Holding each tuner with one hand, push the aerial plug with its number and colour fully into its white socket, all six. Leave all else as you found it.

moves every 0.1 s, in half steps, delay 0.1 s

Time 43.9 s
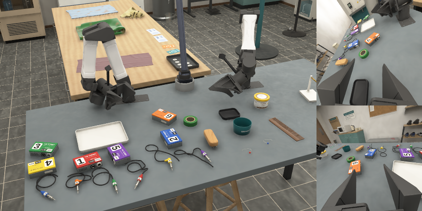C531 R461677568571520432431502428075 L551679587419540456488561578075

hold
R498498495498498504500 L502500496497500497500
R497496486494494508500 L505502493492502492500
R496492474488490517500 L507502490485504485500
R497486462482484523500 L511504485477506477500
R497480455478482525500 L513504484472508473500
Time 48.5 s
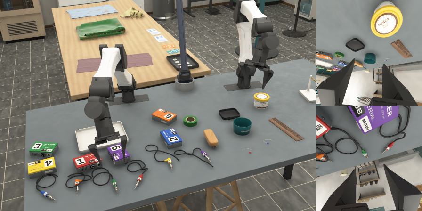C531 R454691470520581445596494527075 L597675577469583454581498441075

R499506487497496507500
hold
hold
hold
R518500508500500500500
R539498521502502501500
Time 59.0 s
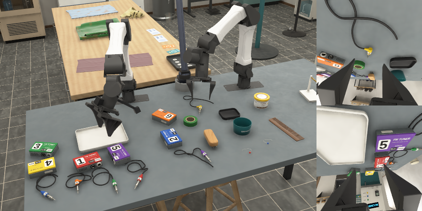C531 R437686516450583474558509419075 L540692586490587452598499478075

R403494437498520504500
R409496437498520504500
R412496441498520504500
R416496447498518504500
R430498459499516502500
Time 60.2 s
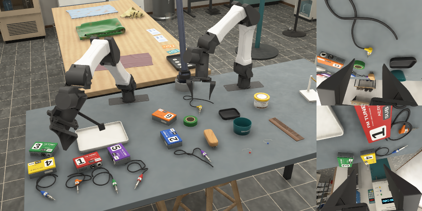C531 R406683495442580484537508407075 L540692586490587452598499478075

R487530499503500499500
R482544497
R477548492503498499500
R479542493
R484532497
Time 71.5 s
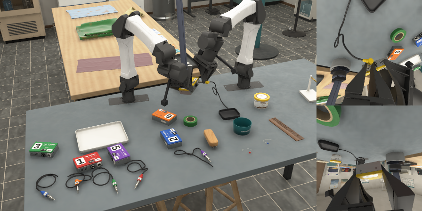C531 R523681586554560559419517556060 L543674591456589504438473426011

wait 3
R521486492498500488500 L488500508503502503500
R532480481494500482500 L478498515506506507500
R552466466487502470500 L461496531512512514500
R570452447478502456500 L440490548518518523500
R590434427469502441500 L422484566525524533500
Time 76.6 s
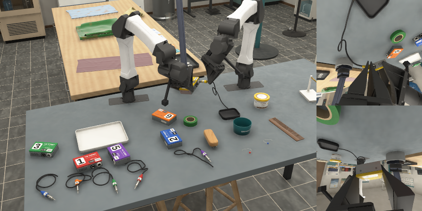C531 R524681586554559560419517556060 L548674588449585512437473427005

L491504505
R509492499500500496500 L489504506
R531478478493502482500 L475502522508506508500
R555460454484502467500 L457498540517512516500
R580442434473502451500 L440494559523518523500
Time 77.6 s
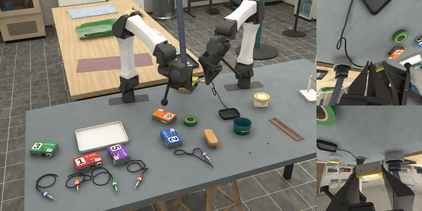C531 R524680586555558560420517557060 L545675591449585514438474426005

R664326342425502381500 L380464642555544559500
R670316338423500376500 L375462649559548560500
R670312336421500375500 L377460650559550560500
R668316337422502377500 L379460646557548559500
R658336350429502387500 L390464631551544554500
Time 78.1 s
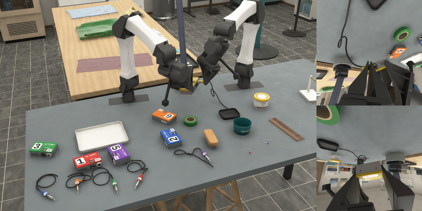C531 R526680585556558559420520557060 L543675592448584515438474426005

R645360364439502400500 L399468613546538550500
R631384378446502412500 L409472600539534545500
R616406393454504424500 L420476585534530538500
R599426410464504437500 L431480570527526533500
R583444429472504449500 L442484554520520528500
R564460447480504461500 L454488537515516522500
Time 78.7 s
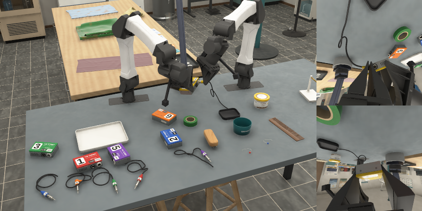C531 R524681585555559560419519555060 L544676591449585513438474426005

R543474466488504473500 L466492523509512515500
R522486483495502487500 L481492509502506510500
R504496500502502496500 L493494497497502503500
R501496503503502497500 L495494496497500503500
hold
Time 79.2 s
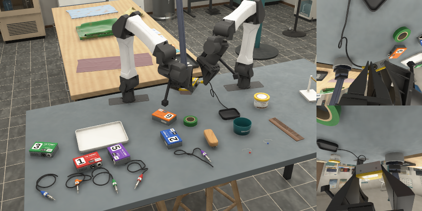C531 R523682586553560560418517555060 L544676590450586512437474427005

hold
hold
L493494501500502504540
hold
L493496501499502502500
hold
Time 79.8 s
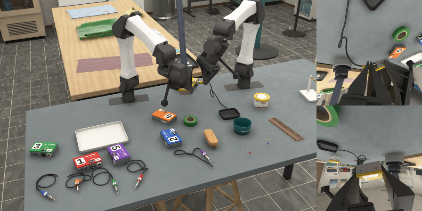C531 R523682586553560560418517555060 L544676590449585512438473427005

L496496498
hold
L498494499
R506486496502504496500 L506484496
R504476491500508496500 L518472494
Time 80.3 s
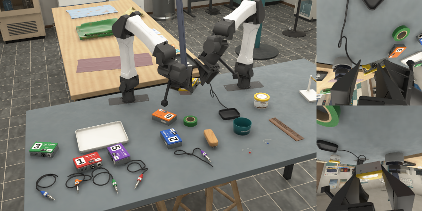C531 R523682586553560560418517555060 L544675590449585512437473427045

R498458475500516496500 L533452488
R486442461497526497500 L548440486500496500500
R475432452498534499500 L549444486500488500500
R468430454497538501500 L546464489501478498500
R460432452499538502500 L538486492503470497500
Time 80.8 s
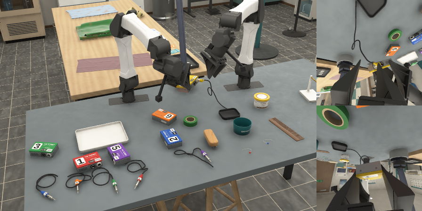C531 R520674579561562550428516568060 L552665587449586510440473425045

R451438451499538502500 L533502494505464498500
R439446450501538503500 L530508496506462501500
R429456452499538502500 L532508496506460501500
R419464450499538502500 L533506494504460500500
R415472449497538501500 L532506496504460500500
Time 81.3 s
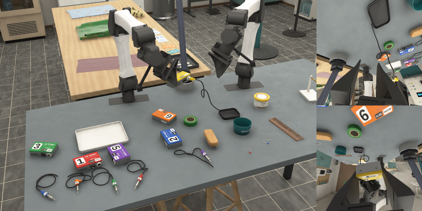C531 R506663567570565528453512588060 L560665586449586499464477410045

R415480440496538500500 L532504496504460500500
R414486433493538501500 L531502498506458501500
R410488427491538501500 L531502498506458502500
R406488429491538501500 L533504499506458502500
R406490436496538500500 L533506499504460502500
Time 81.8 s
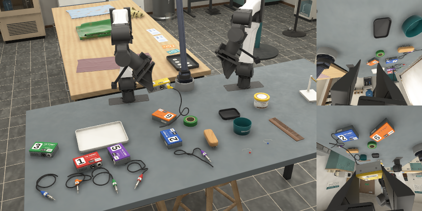C531 R484660551572569501485514598060 L568665585451586485497482402045

R406490440497538501500 L533506499504460502500
R405490446499538502500 L534506497504460502500
R405488453501538503500 L535506495505458504500
R409488459504538502500 L532506496505458504500
R413490465506538501500 L530506500503460503500
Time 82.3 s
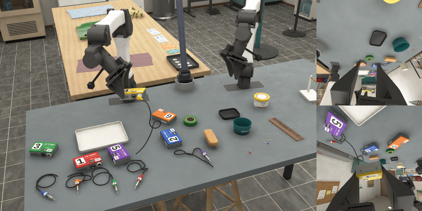C531 R460659537566572478518514597060 L576667585457586473531486406045

R417492471507538499500 L529506497503460503500
R419494472508536497500 L532508496503458503500
R419496470508536497500 L531508498502458505500
R417498465507538499500 L530508500502460505500
R417500465504540500500 L533506499502460505500
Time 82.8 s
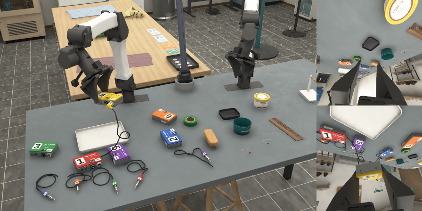C531 R439660530556575465547505588060 L583668584465586462562490422045

R414500461502540501500 L536506498502460505500
R414500457501540503500 L538506499500458504500
R413500450501540503500 L538506499500458504500
R414498448501540503500 L538506499500460504500
R412496447499540502500 L536506498499460506500
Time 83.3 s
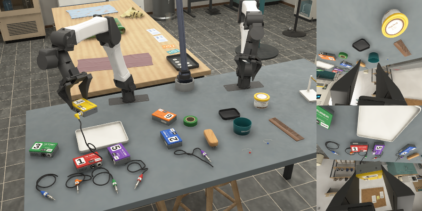C531 R418662522541579454574501567060 L592670584477585453585494447045

R412496447499540502500 L533506499499460506500
R414498448499540502500 L531506498500460504500
R420504448499540502500 L526506500500468504500
R428508450498538504500 L519504502498478504500
R438516452498540504500 L511502500499486502500
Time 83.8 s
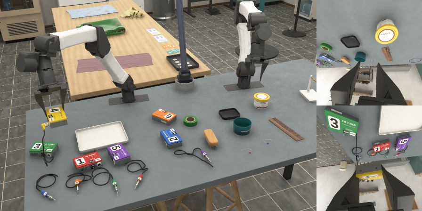C531 R398664511523582447592499539060 L600671584489584447597498477045

R452524455497540503500
R462526457494540504500
R470530459493538506500
R478536460493538506500 L501500498
R484540467493538506500
